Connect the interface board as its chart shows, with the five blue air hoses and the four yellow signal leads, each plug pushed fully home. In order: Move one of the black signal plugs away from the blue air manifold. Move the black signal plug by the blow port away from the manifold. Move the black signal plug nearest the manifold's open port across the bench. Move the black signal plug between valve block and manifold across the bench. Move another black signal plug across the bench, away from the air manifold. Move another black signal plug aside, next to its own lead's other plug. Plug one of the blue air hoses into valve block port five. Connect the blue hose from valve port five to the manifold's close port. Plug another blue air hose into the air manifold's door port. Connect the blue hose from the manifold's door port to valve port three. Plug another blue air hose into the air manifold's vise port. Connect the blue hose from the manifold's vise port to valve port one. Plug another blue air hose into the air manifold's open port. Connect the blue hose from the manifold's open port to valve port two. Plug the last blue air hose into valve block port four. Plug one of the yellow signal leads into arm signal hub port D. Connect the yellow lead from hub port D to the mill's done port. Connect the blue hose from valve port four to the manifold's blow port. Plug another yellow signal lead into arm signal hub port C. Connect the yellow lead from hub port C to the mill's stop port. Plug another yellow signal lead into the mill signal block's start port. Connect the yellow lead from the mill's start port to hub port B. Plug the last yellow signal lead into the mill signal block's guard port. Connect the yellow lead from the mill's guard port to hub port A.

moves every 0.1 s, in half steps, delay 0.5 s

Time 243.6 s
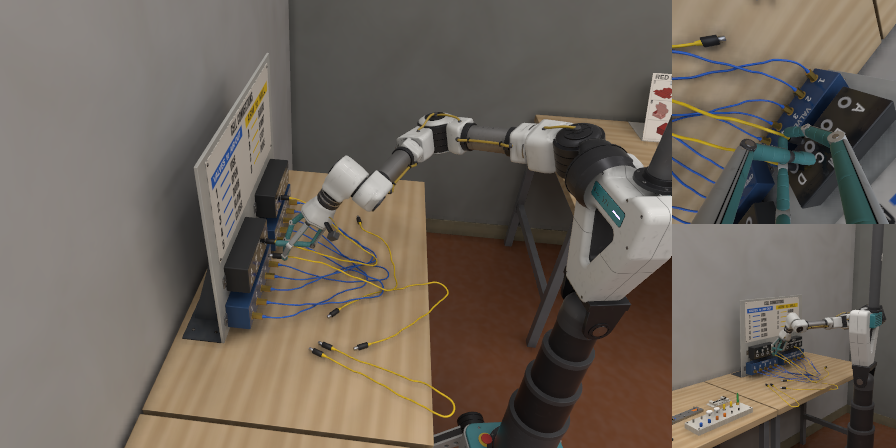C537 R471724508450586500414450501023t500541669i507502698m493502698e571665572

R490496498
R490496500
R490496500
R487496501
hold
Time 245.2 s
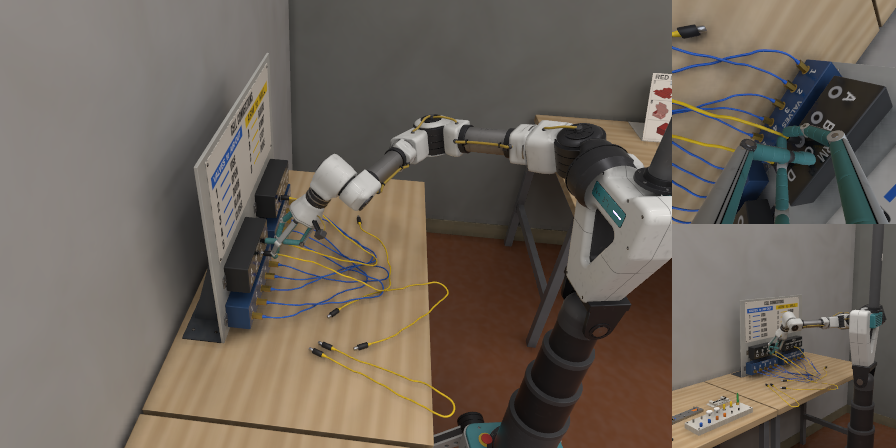C537 R464723508450587502413450504023t500541669i507500698m493500697e568665568

R477492501
R484496501i488510500m511512500
R496496499i484512499m514514500
R506498499i482511499m515513500
R511500498500500497500i479510497m517512499
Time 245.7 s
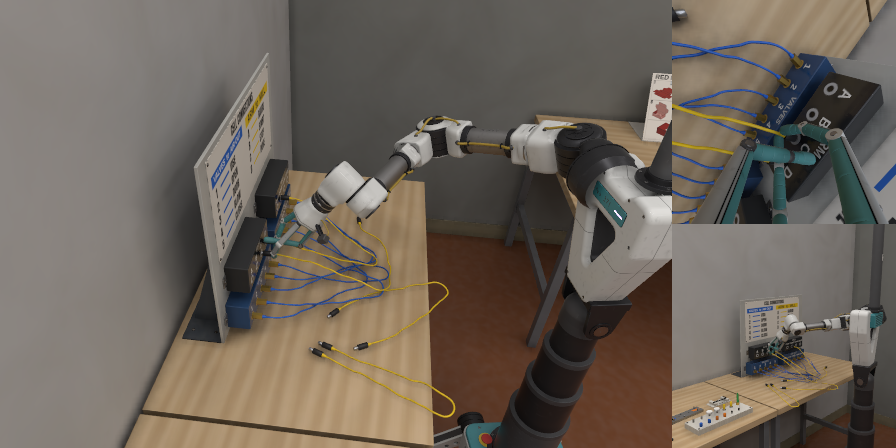C537 R462722509440580503420440503026t500541669i507494696m494493696e570667570

R516500499498500489500i476508495m521510497
R511500498i472506491m525507493
hold
hold
R501498498501500498500
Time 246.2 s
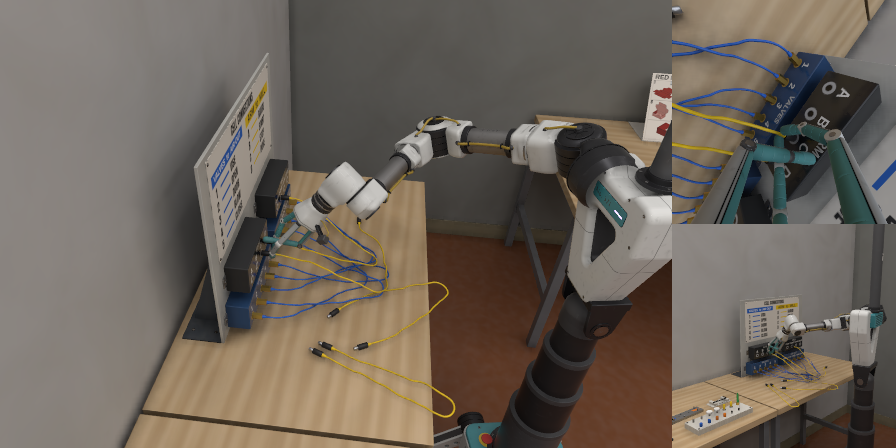C537 R462722509439579503421439503025t500541669i507496698m493495697e570667570

hold
hold
hold
Ri510506500m493504500
Ri513507499m490506500
Rm487507500
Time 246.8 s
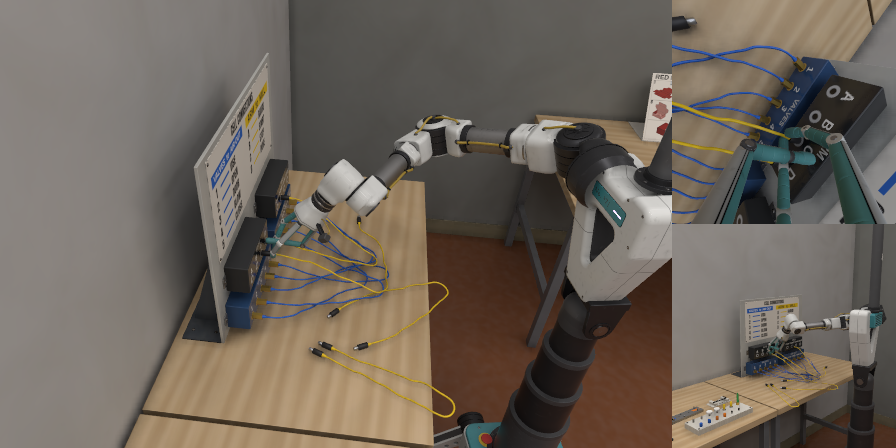C537 R464723508443582503418443503025t500541669i506504700m492503700e570666570

Ri506503500m493504501
Ri498498501m502499500
Ri496497501m505497500
Ri496497500m505498499
hold
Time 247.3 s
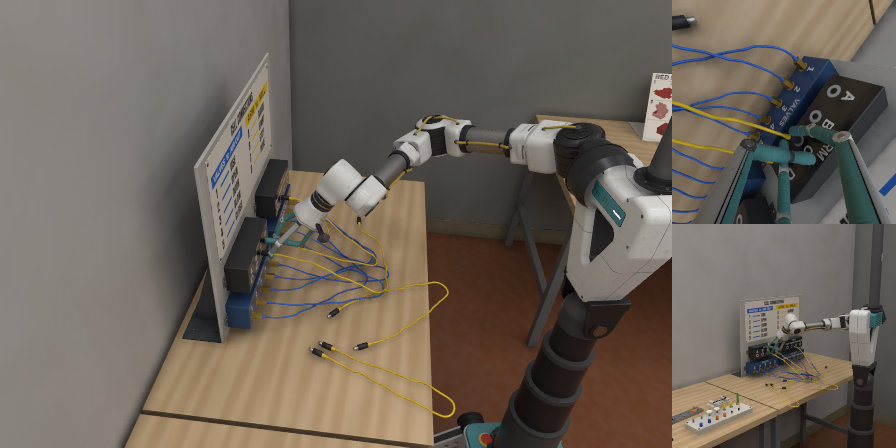C537 R463723508444583503417444503037t500541669i515510699m486508700e570666570

hold
hold
R520478499
R538462502500502500500
R568464518500506500500
R591482534500512500500e552488555
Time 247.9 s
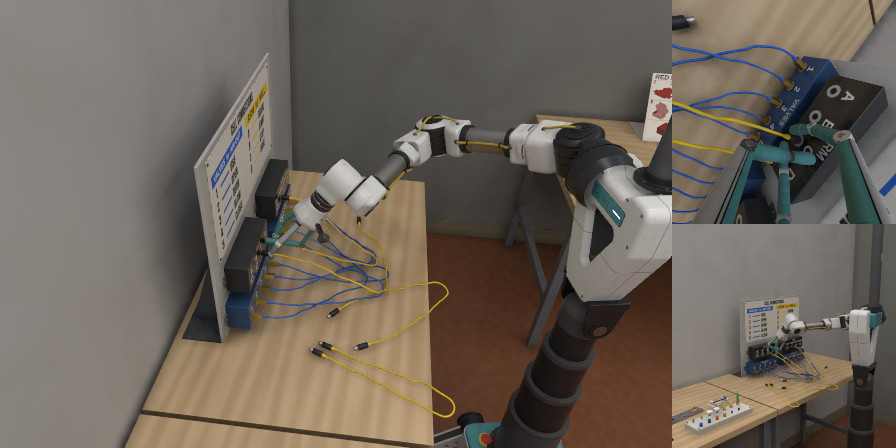C537 R463723508444583503417444503035t500541669i514508700m487508700e570666570

R608504555498518499500e568490567
R610514567498522499500
R598514573498530499500
R584510575500536497500
R567504576500544497500
R557502579500546497500
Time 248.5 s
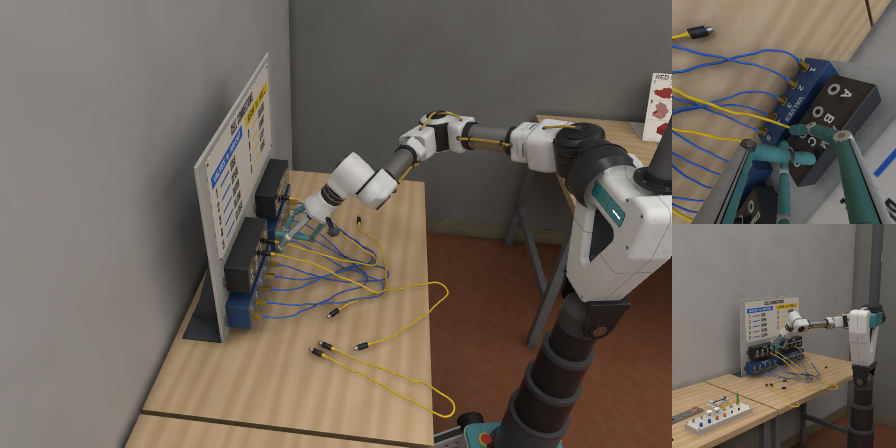C537 R472719511444583504418444505035t500541669i514508700m487508700e574664575

R552498583500548497500
R551498584498548496500
R550496586498548496500
R549496583500548497500e534482524
R550496586500548497500e536476525
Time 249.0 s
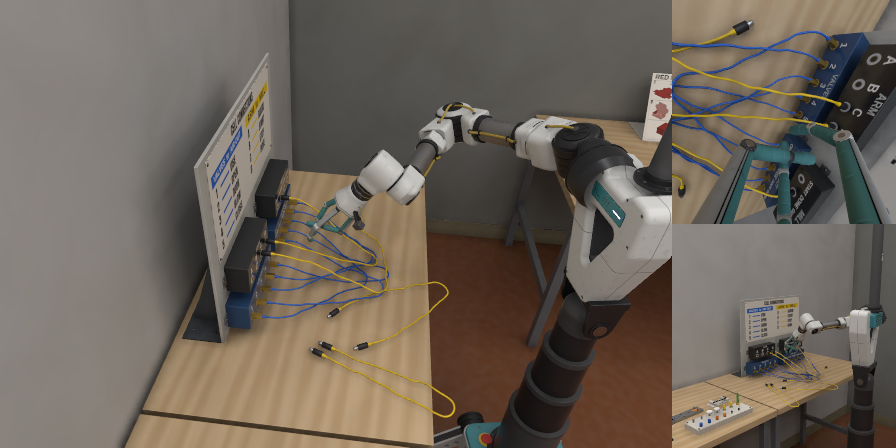C537 R490721526446583514420444523035t500541669i514508700m487508700e587663586

R548496585500548497500
R550496586500548497500
R548498585500548497500
R548500585500548497500
R548502585500546497500
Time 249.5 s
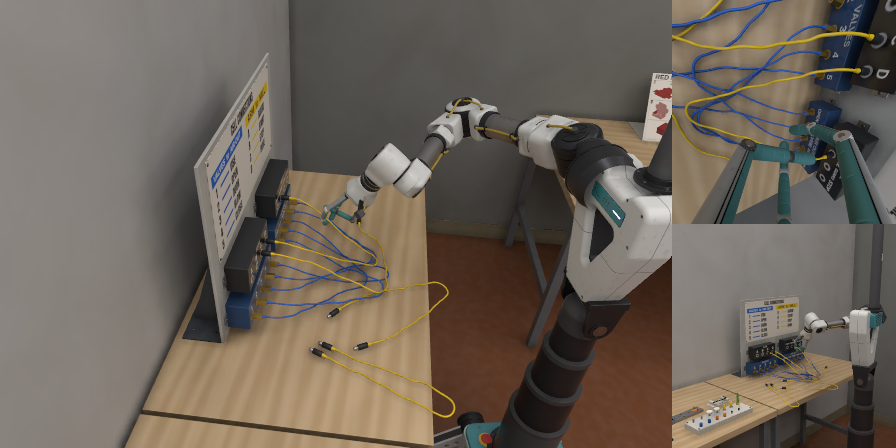C537 R500722542454584528429446546035t500541669i514508700m487508700e594661590

R548514585498544499500
R551532584498540499500
R553556581498534499500
R554578577500526497500
R549586566501520498500
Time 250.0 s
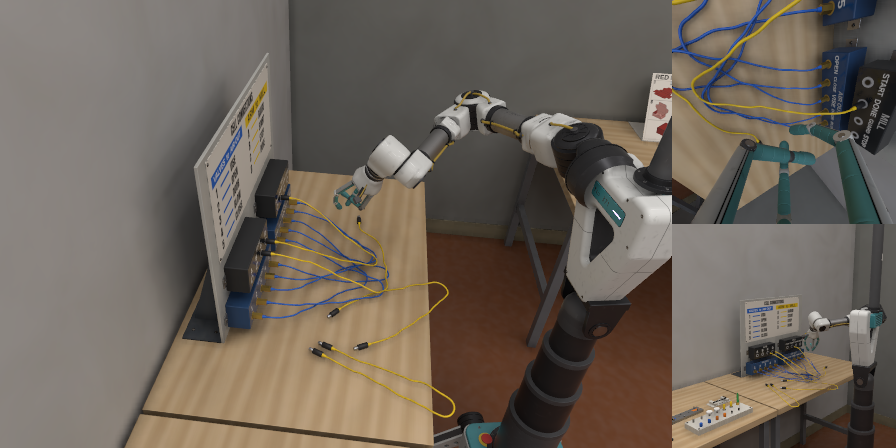C537 R511722562469585541450448569035t500541669i514508700m487508700e601657595

R538584553500516500500
R518572537500512500500
R501558520
R494538508
hold
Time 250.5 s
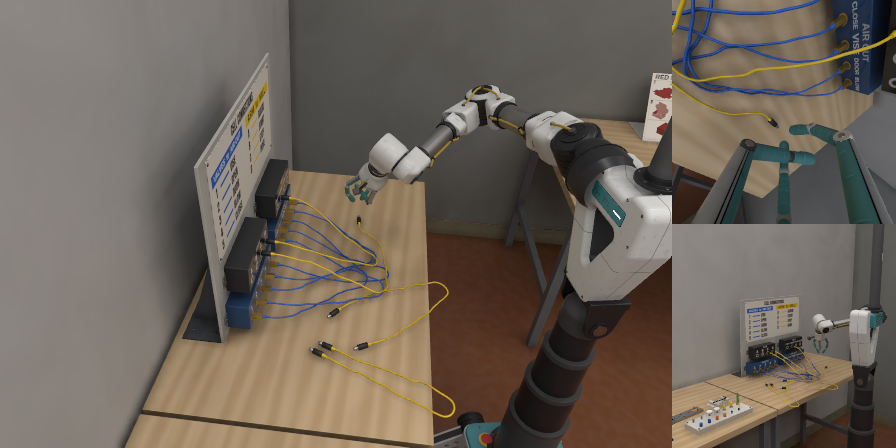C537 R522730580482586547469450581035t500541669i514508700m487508700e609655598

hold
hold
hold
R498518496500506500500
R493538495500514500500
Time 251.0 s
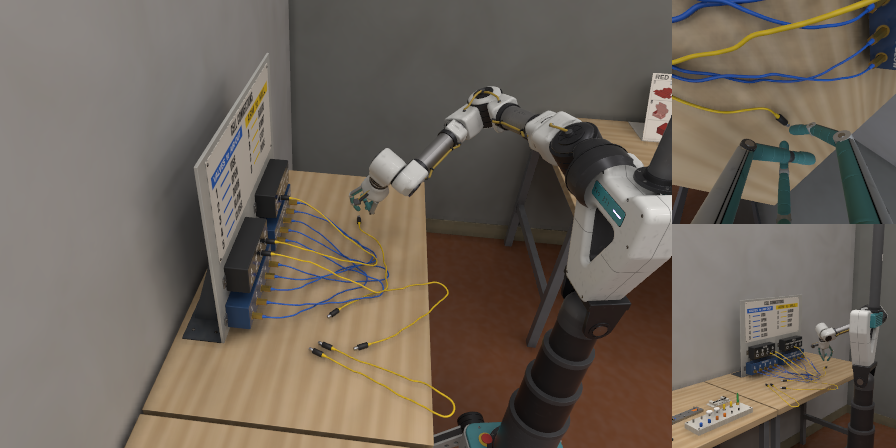C537 R525744588486587548475450583035t500541669i514508700m487508700e611657599

R489558495500522500500e465534480
R487564494500522500500e462534478
R492556494502516501500
R498544496
R501526498
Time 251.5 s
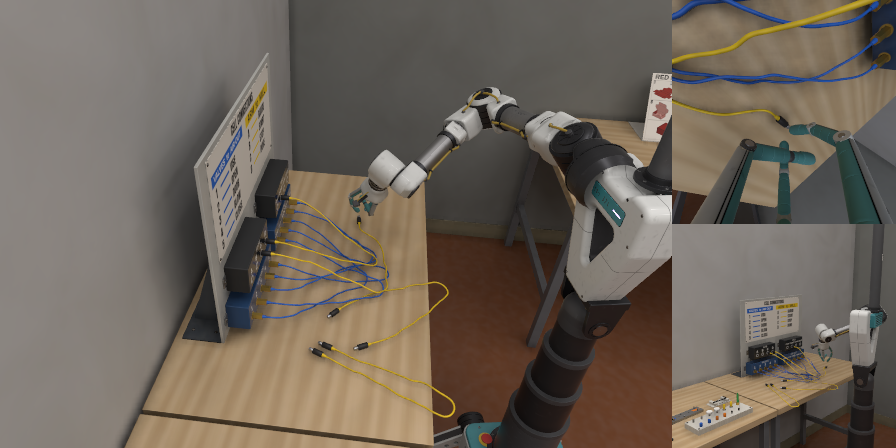C537 R525745588486586548476450583035t500541669i514508700m487508700e611658598

hold
R501502498499500502500
hold
hold
hold
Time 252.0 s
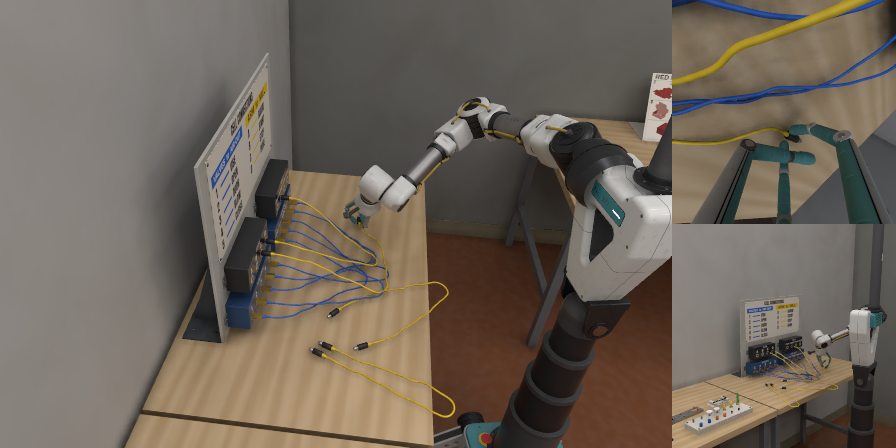C537 R523757587492586550486450585035t500541669i514508700m487508700e604664595

Ri486492496m513492496
hold
Ri484491495m516491495
Ri481490493m519491494
Ri479490492m521492493
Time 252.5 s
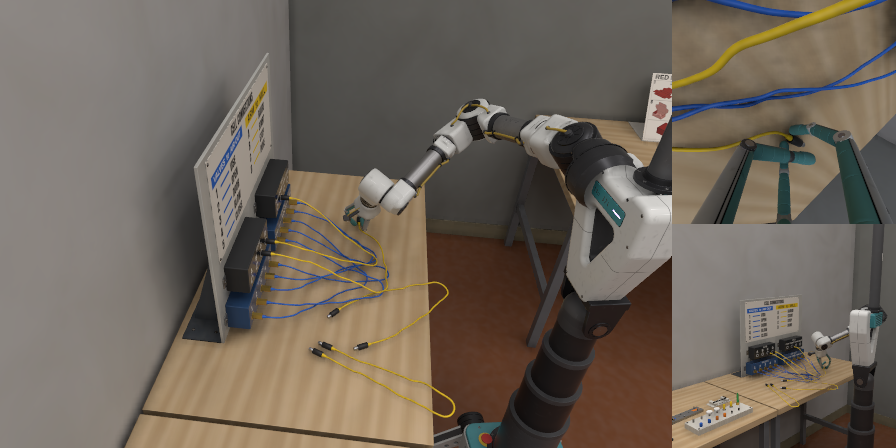C537 R523759587492586550486450585035t500541669i514508700m487508700e604665594

Ri476492490m523493491
Ri474494488m527494488
Ri472496488m528496488
hold
hold
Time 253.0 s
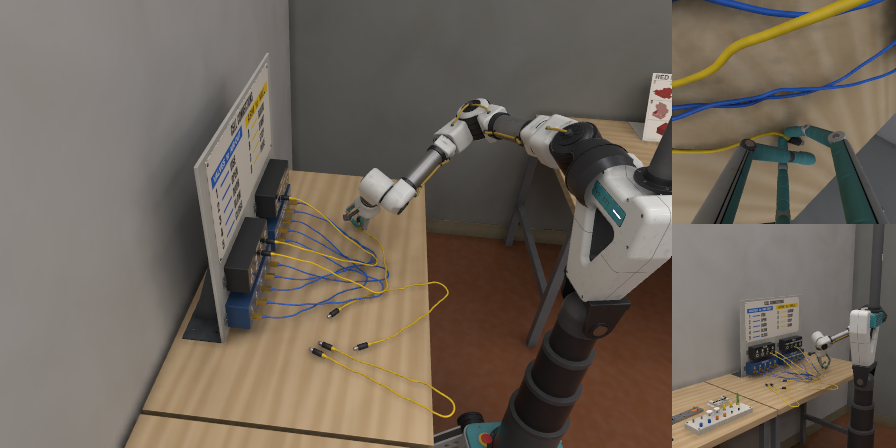C537 R523758588491586550486450585024t500541669i507502698m493502698e604665594

R502476497
R502450497
R494424501500496500500
R488414504500490500500
R482424505501476498500
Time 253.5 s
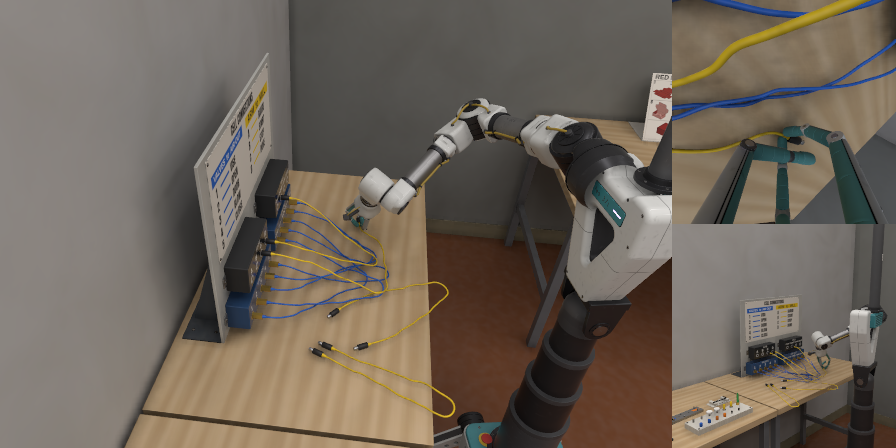C537 R523758587491586550486450585023t500541669i507501698m493501698e604665594

R481440506501466498500
R481458506501458498500
R479464510500454500500
R474468509500452500500
R472468509499452502500
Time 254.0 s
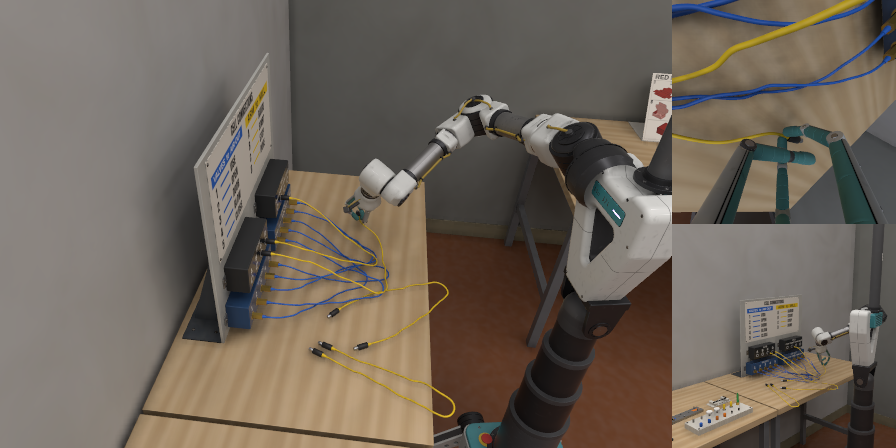C537 R523751587491587549485450585023t500541669i507501698m493501698e606662596

R470468511499452502500
R470470511499452502500
R472470512500452500500
R470470511502454501500
R469470513502454501500
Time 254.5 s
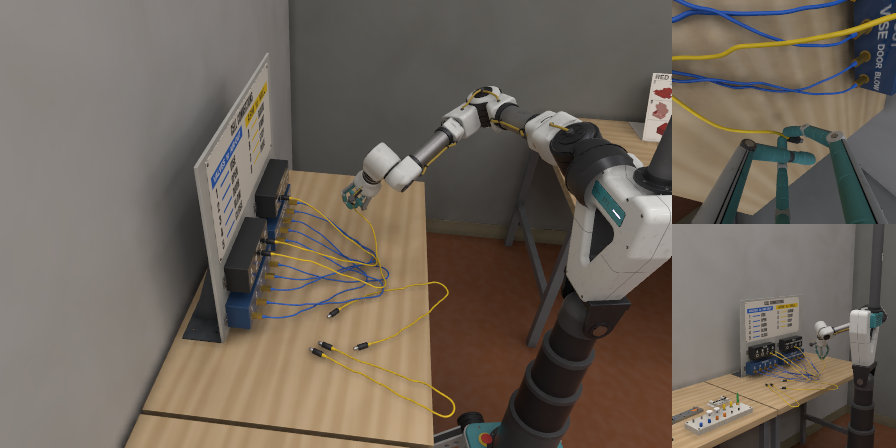C537 R517741589478587545462450578023t500541669i507501698m493500698e611656599

R469470513500454503500
R469470513499452502500
R469470513500452500500
R469468513500452500500
R469470513500452500500
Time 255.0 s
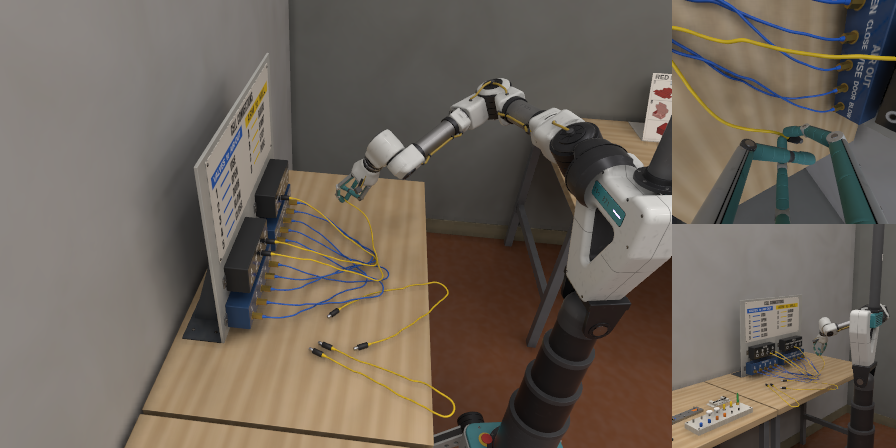C537 R510735591465587536439450561023t500541669i507501698m493500698e617651601

R468468512500452500500
R468470514500452500500
R466472513500454500500
R464476514500456500500
R449480511499464502500
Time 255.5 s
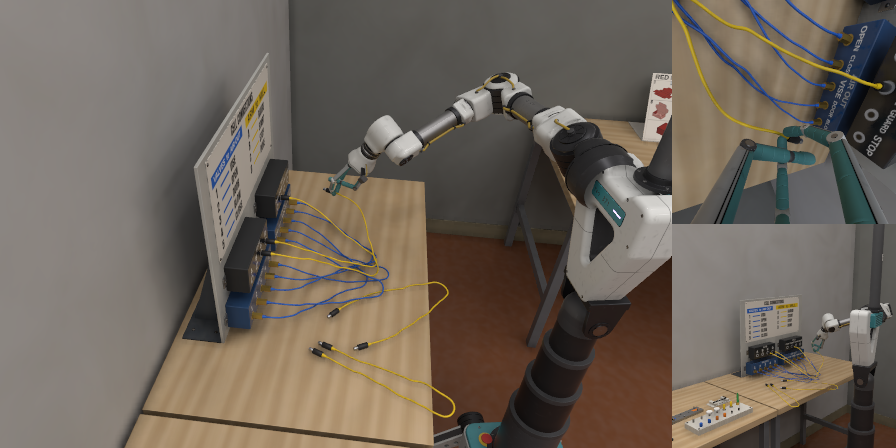C537 R503730593456586524424450541023t500541669i507501698m493500698e621647602

R434486510502476501500
R429492507e435526481
R436496504e438522481
R459498503500498500500
hold
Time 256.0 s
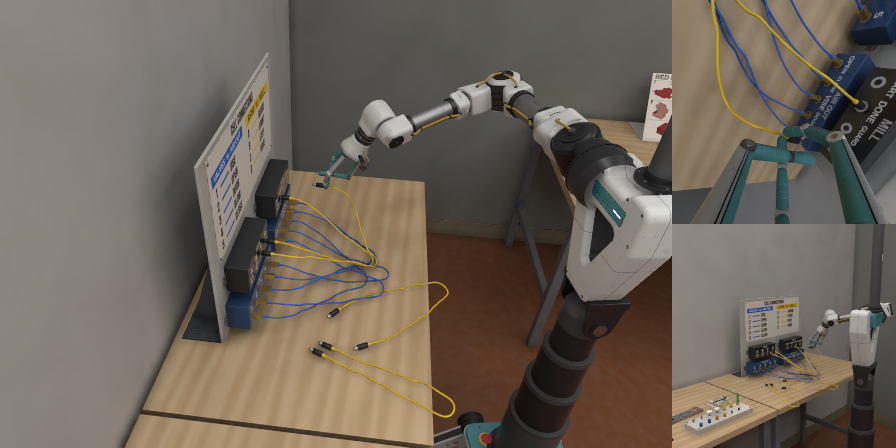C537 R495725595451587507414450512023t500541669i507501698m493500698e621646602

hold
hold
hold
hold
R502496497
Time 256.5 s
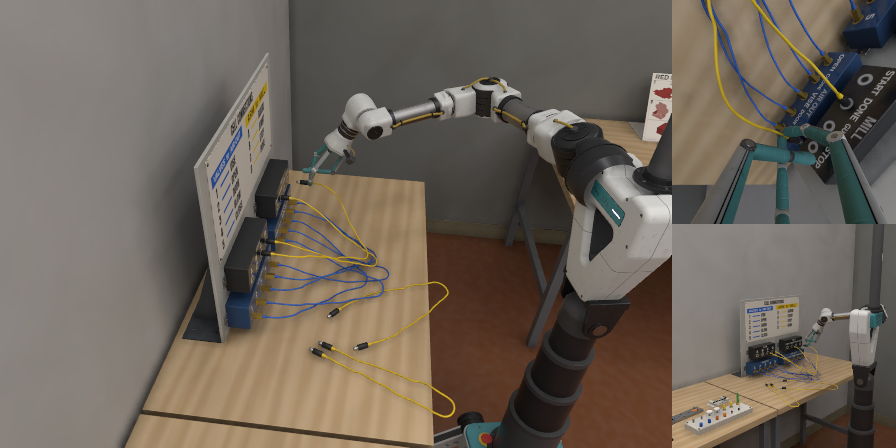C537 R482724597450587502413450503023t500541669i507501698m493500698e611650600

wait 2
R492492497
R484488499500498500500
R478486500
R478488500
R483490500
R486492500
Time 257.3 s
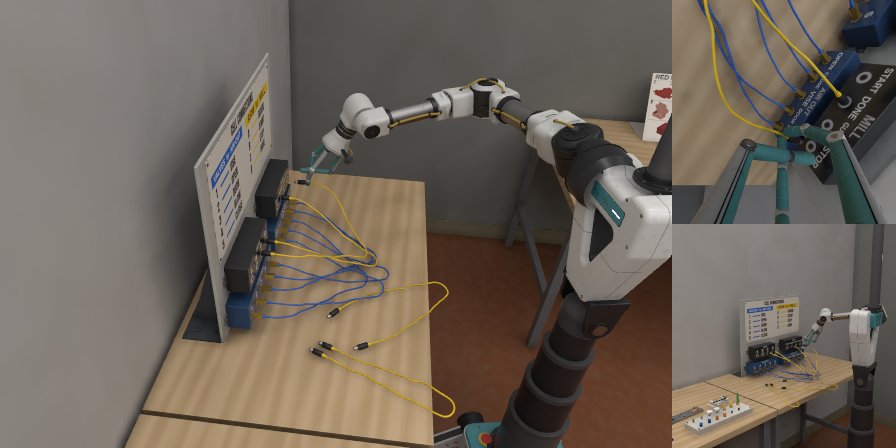C537 R481724597450587501413450502023t500541669i507501698m493500698e610650599

R488494499502498501500
R488496499
R490498500
R490498500
R490498498
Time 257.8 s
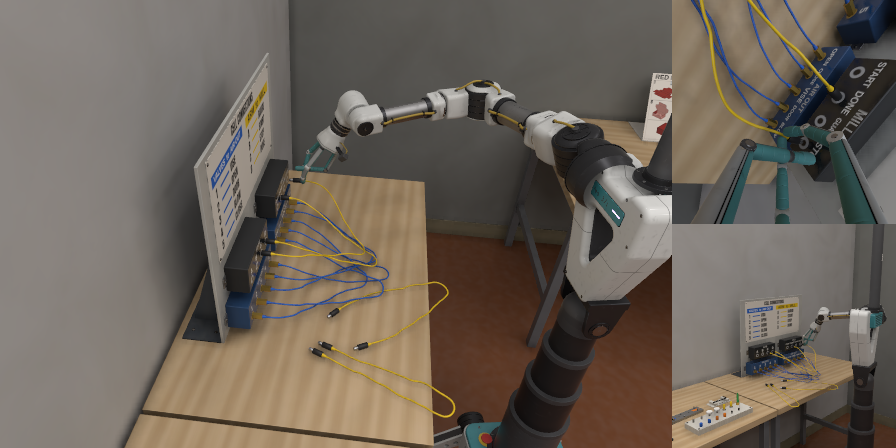C537 R477722597450587501413450502023t500541669i507501698m493500698e606651598

R490496498
hold
R494496498
hold
R497496498
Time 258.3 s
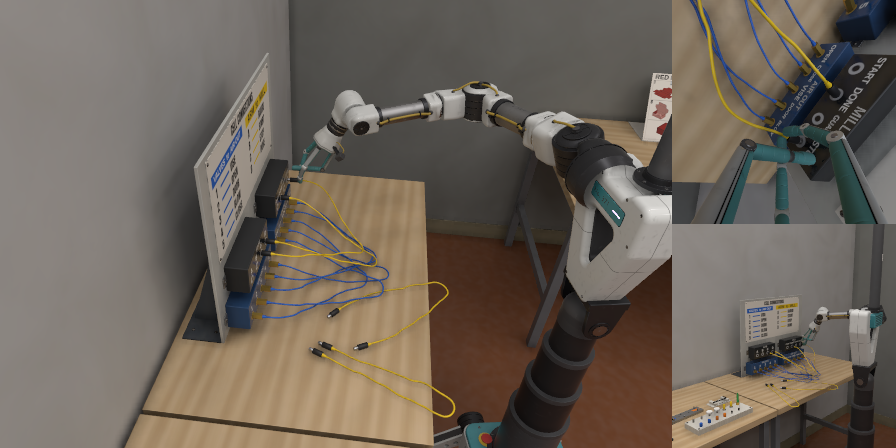C537 R475722598450587501413450501023t500541669i507500698m493499698e604652597

hold
hold
hold
hold
R496496499501500508500
R491496499501500516500
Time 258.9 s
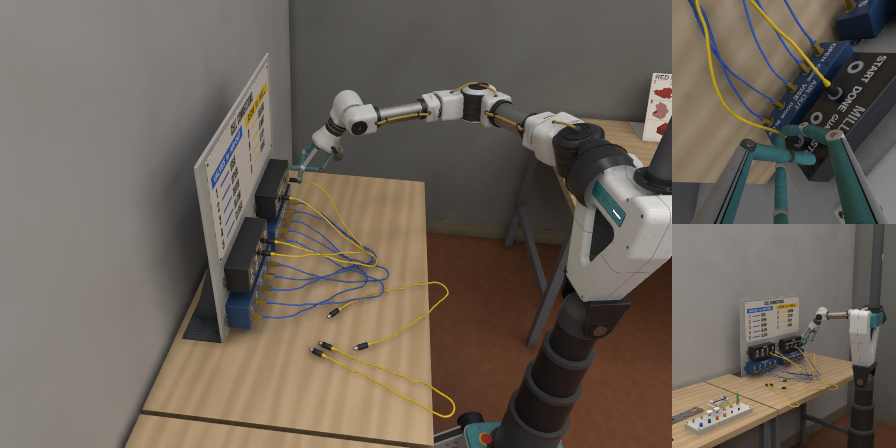C537 R474722598450587501413450501024t500541669i507498698m494497697e602653596

R487496501501500523500
R484496499503500524500
R480496498502500518500
R478494497
R478494497
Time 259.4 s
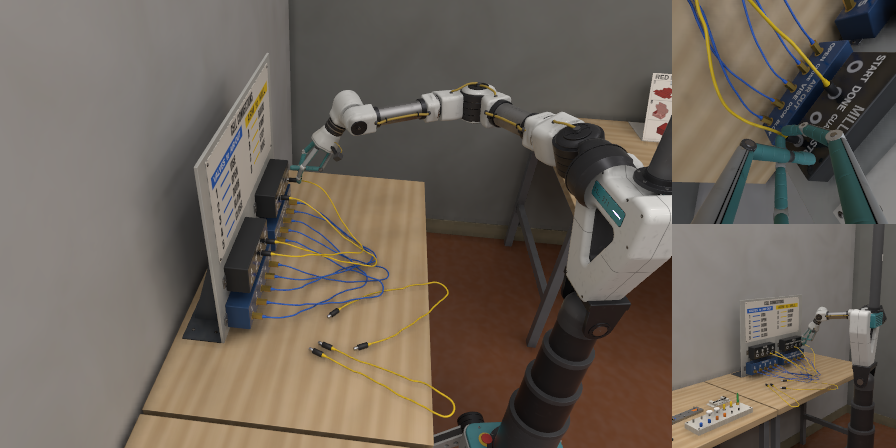C537 R473722598450587501413450501024t500541669i507498698m494497697e603653596

R483494496
R496498495
R508498496
R515498496501500496500
R521500495498500489500
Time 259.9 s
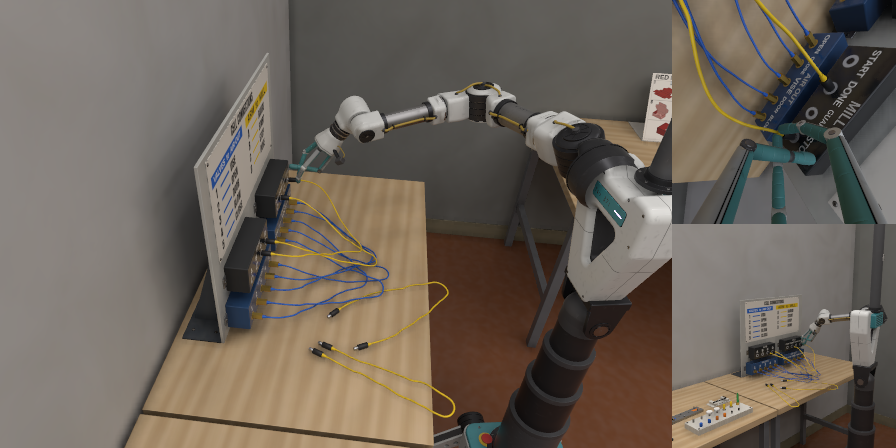C537 R471722599440580502420440500029t500541669i508492696m494491696e606653598

R516498494499500487500
hold
hold
hold
R507496497
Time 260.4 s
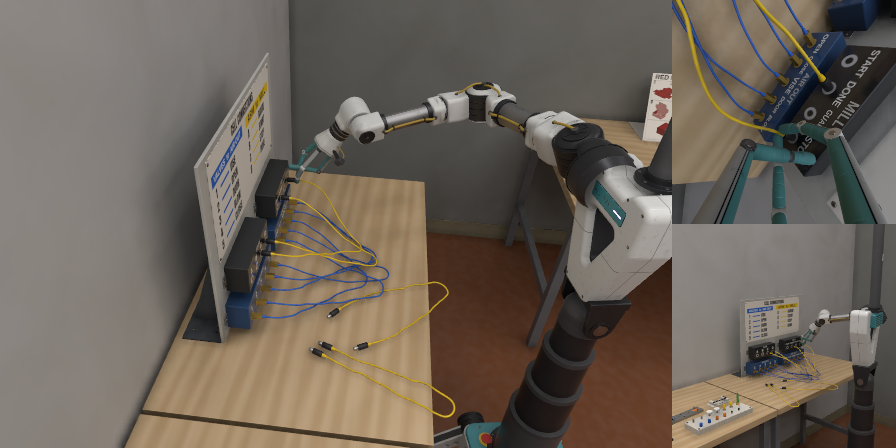C537 R471722598439579502421439500027t500541669i508493696m494492696e607653598

hold
Ri513507500m488507500
Ri511506499m489506499
Ri511505498m489505498
Ri506503500m494504500
Ri499501502m501502502
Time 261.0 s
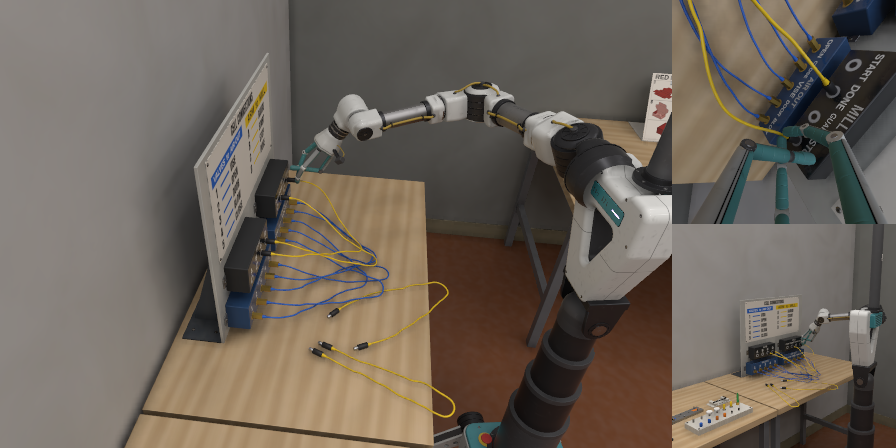C537 R473723598444583502417444500023t500541669i507500698m493500698e606653598

Ri496501503m504501503
hold
hold
Ri498500500
Ri499500500m501500500
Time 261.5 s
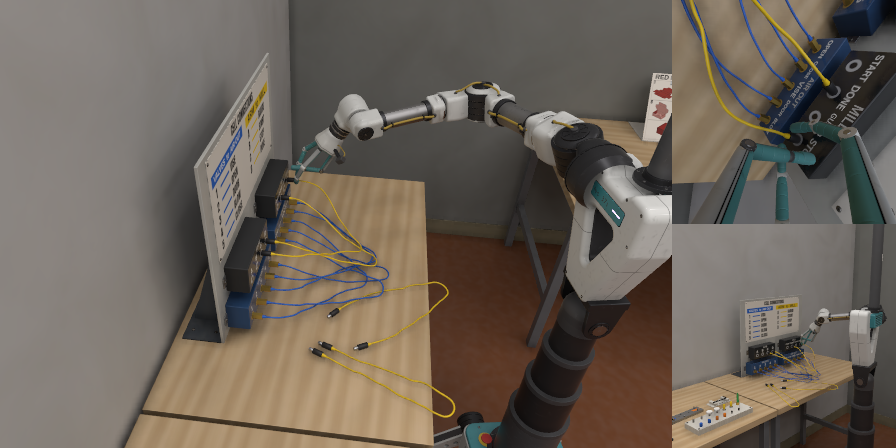C537 R473722598444583502417444500041t500541669i519507697m482507697e606652598

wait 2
R517478493
R536462484
R562462463500496500500
R583480441500492500500
R593504419498488499500
R593516404500486497500
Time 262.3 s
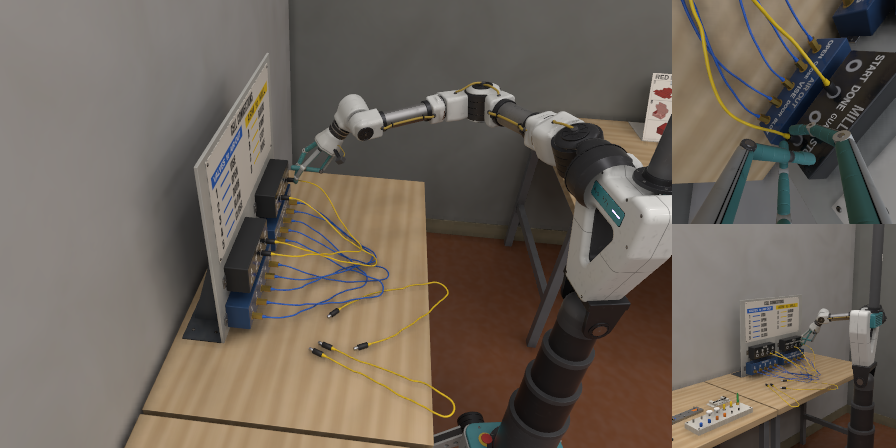C537 R473723598444583502417444500035t500541669i513508700m487507699e606652598

R581518391500480497500
R565512379500472497500
R549506371500468497500
R536502364500466497500
R531500361501464496500
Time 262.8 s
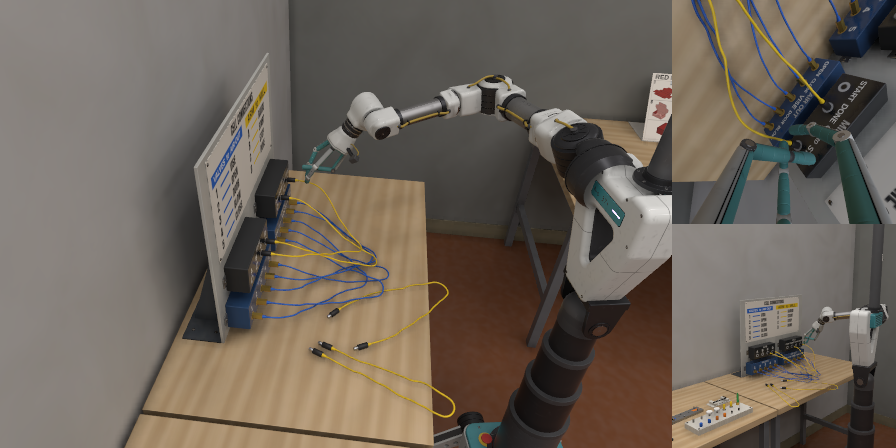C537 R484718591444583500417444498035t500541669i513508700m487507699e616648601

R528498361501464496500
R527498363501464496500
R527498363501464496500
R527498363501466496500e459518489
R527498360500466497500e454520485
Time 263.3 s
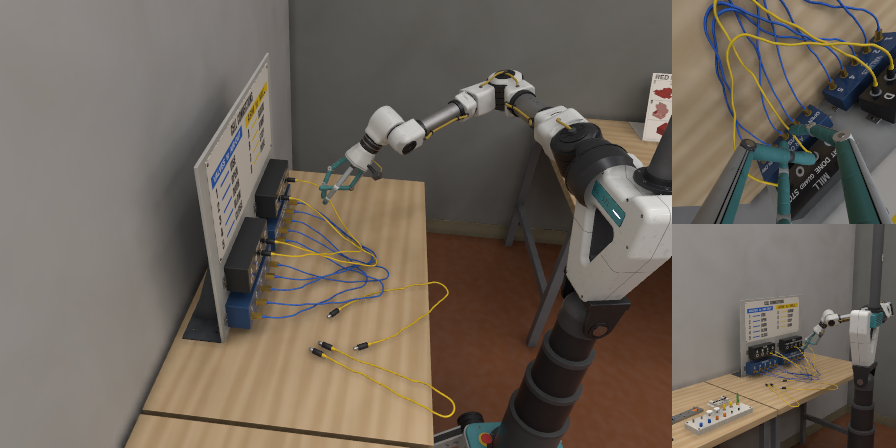C537 R497721567446584491418445484035t500541669i513508700m487507699e622646603

R527498360501466498500e449522482
R527502363501466498500e444524478
R529518367502466497500
R529538374500470497500
R530566387500476497500
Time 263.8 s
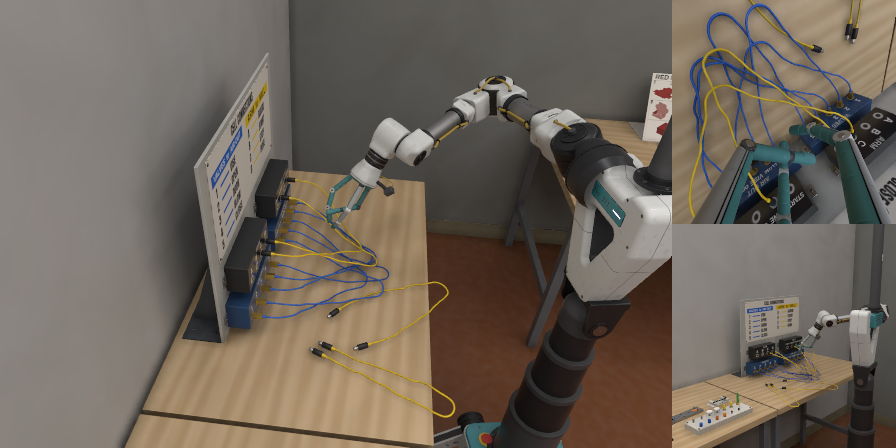C537 R502722539452585479423448464035t500541669i514508700m487507699e615650601

R530584401500482497500
R520592422501486498500
R508588440500490500500
R487570462
R477552481
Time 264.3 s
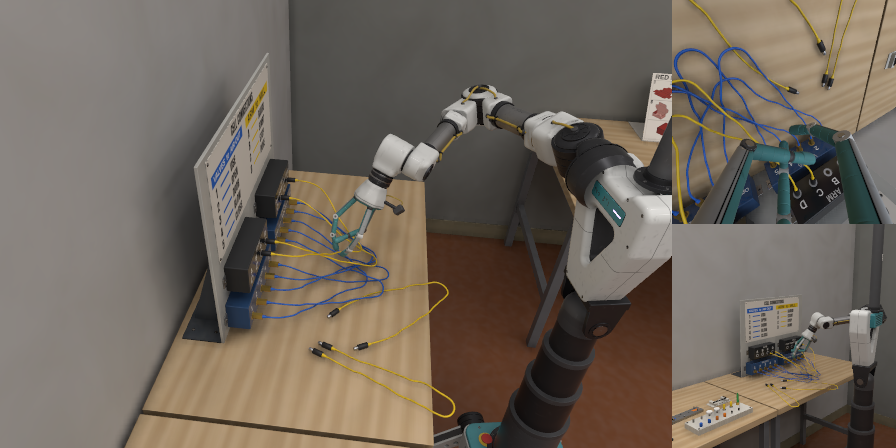C537 R508724512460586470432450446035t500541669i513508700m487507699e603655596

R477530494
hold
hold
hold
hold
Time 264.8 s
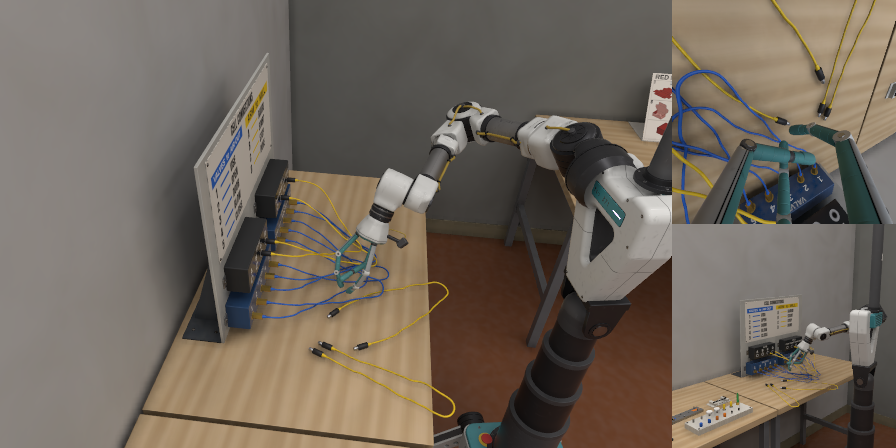C537 R511741496464587466437450440035t500541669i514508700m487507699e595666590

R503518500
R503538500
R503558500
R503564500
R503558500
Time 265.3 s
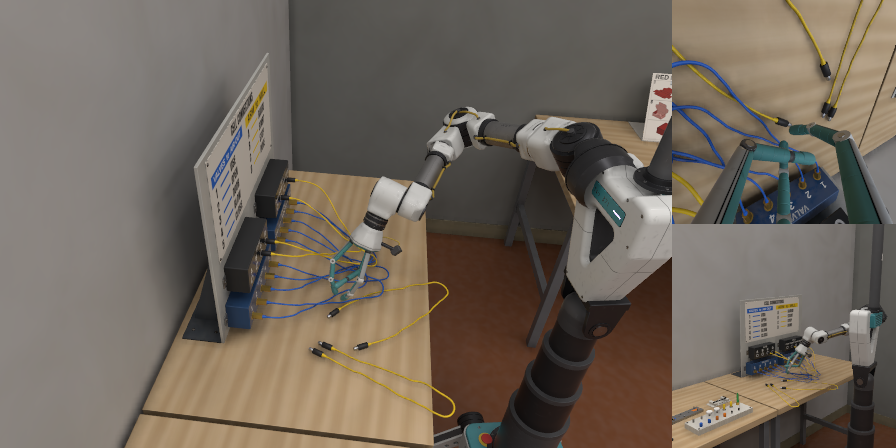C537 R508745495464587466438450440035t500541669i513508700m487507699e594668588

R504544498500500500500
R502526497
hold
hold
hold
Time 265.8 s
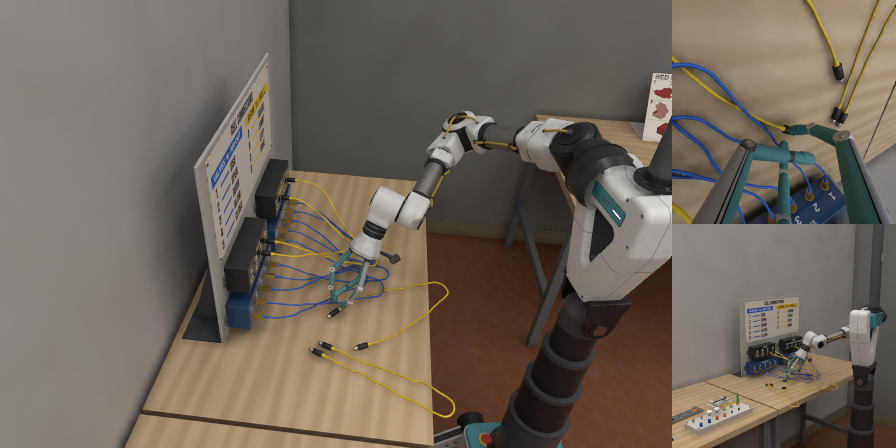C537 R508753496464587466438450440035t500541669i513508700m487507699e594672587

Rm500501500
R501496498
Ri500499499
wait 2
Ri500501500
Ri500501501
Ri496498501m504497500
Ri487492497m513492497
hold
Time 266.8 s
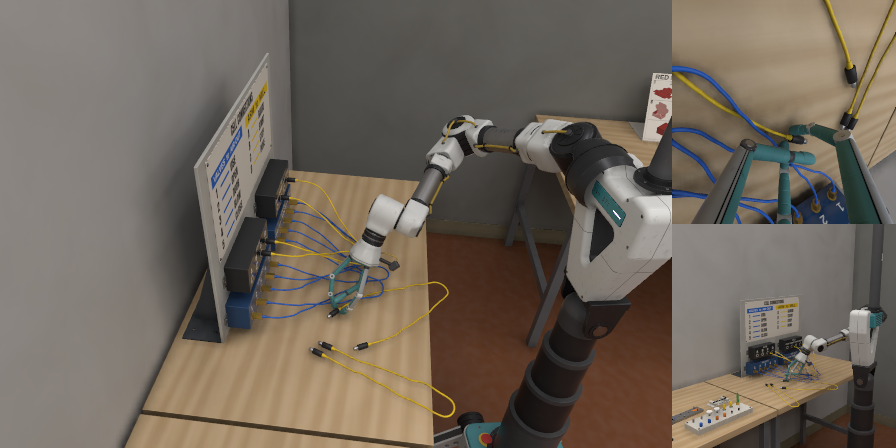C537 R508759496464587465438450440035t500541669i513507699m487508699e594674586

Ri485491494m510494496
Ri479490491m516493494
Ri476490489m522492490
Ri475492489m526493489
Ri473495488m528497488
Ri472498488m530500488
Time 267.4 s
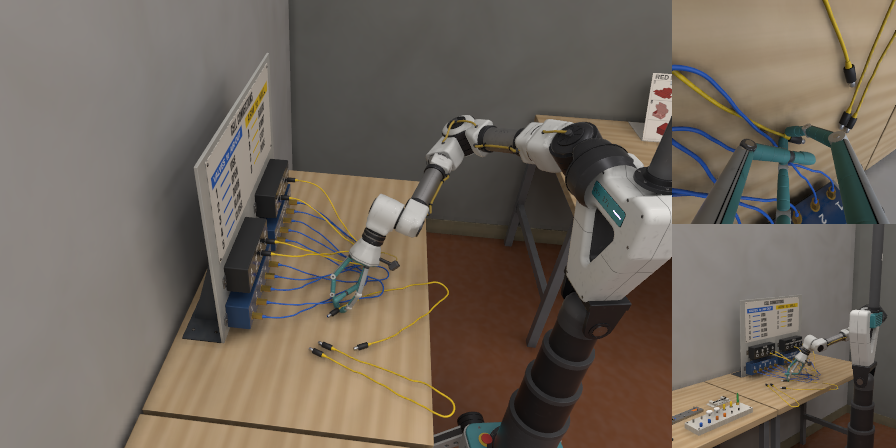C537 R508758496464587465438450440026t500541669i508503699m492503699e594674586

Ri470500488m531503488
hold
hold
hold
R510478485500502500500
R522458472500506500500
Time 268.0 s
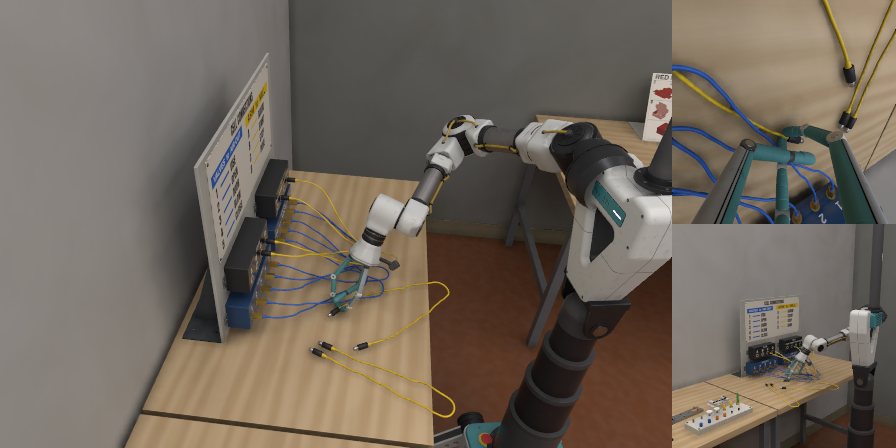C537 R508758496464586465438450440023t500541669i507500698m493500698e594674586

R541440448500512500500
R558434433500518500500
R558422433500526500500
R545406449500532500500
R515390481500538500500
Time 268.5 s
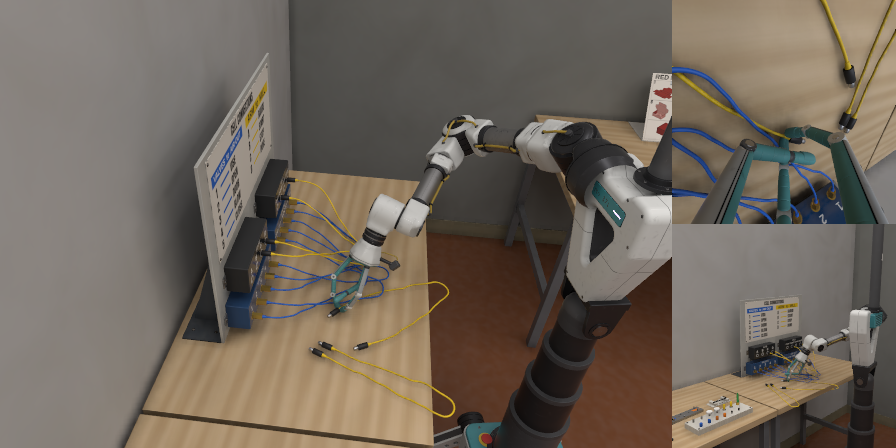C537 R508758495464587465437450440025t500541669i507504699m493504698e594674586

R489382512500540500500
R468378536502542501500e479456505
R457384551500540500500
R452394566500538500500
R448406581500534500500
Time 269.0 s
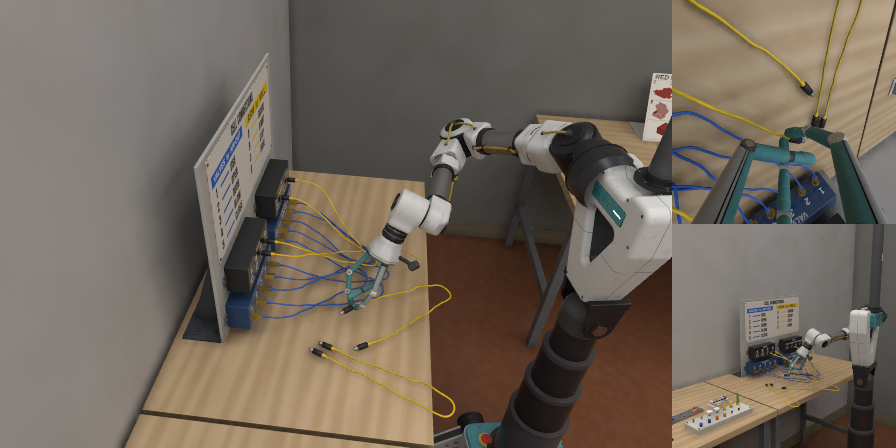C537 R517743485459587471429450451025t500541669i507504699m493504698e592676584

R447420594501532498500
R445426600503530500500
R442430604502530501500
R442436604502530501500
R448450610502528501500
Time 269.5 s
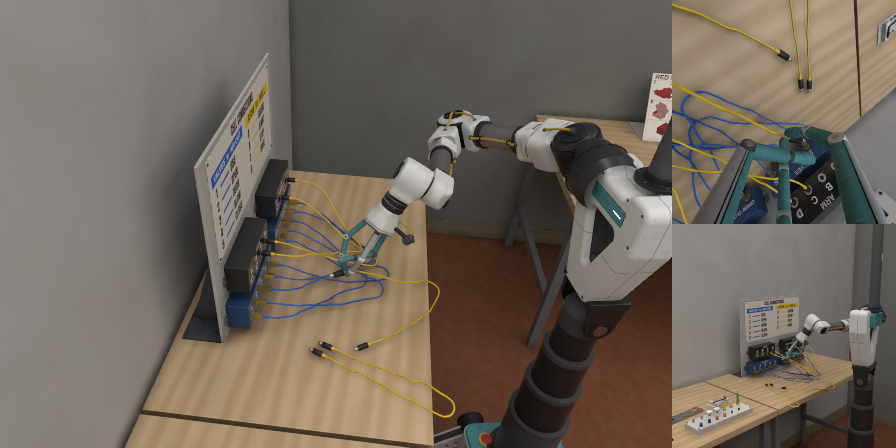C537 R511722492453586482419450470025t500541669i507504699m493504698e588669585

R456468616500526500500
R466496622500524500500e548470533
R476522625500520500500e556476534
R485540626502518501500
R488550623502516501500
